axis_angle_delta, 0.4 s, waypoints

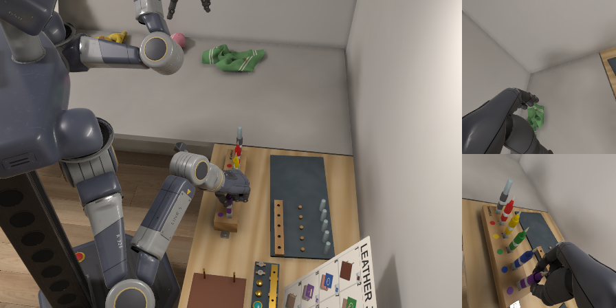R 391 -242 114, 1 0 -100, 99 16 1, 4, tips 13 33 125, 20 58 126, 7 44 70, -10 42 61, -22 41 56. L 478 262 381, 0 0 -100, -100 0 0, 96, tips 15 12 123, 21 -106 124, 4 -106 125, -13 -107 122, -28 -104 102. Base. Camera 97 -908 1041, 28 63 -72, 91 -40 0

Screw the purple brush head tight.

right position: 0.0 0.0 0.0; gripper: 0.5; thumb: 0.5 -0.3 -0.1; index: -0.4 0.4 0.0; middle: 0.0 0.0 0.0; ring: 0.0 0.0 0.0; little: 0.0 0.0 0.0
left position: 0.0 0.0 0.0
base: 0.0 0.0 0.0
